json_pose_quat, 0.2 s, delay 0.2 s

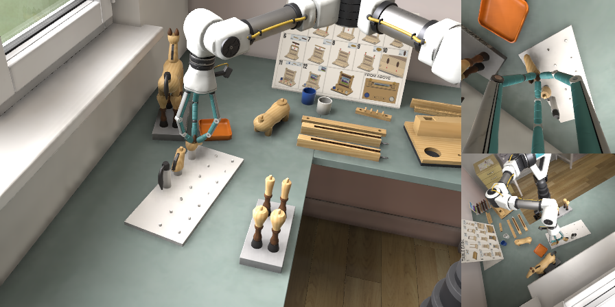R 679 -243 819, 7 4 -100, -39 92 2, 10, tips 0 -12 199, 10 5 199, -10 5 199. Base. Camera 366 727 1535, 17 -78 -60, -97 -25 5
{"arm": {"position": [0.679, -0.243, 0.819], "rotation": [0.037, -0.197, 0.980, 0.015], "gripper": 0.010, "thumb": [0.000, -0.012, 0.199], "index": [0.010, 0.005, 0.199], "middle": [-0.010, 0.005, 0.199]}, "base": [0.000, 0.000, 0.000]}

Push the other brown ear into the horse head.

{"arm": {"position": [0.680, -0.243, 0.818], "rotation": [0.032, -0.197, 0.980, 0.017], "gripper": 0.012, "thumb": [0.000, -0.014, 0.199], "index": [0.011, 0.006, 0.199], "middle": [-0.011, 0.005, 0.199]}}
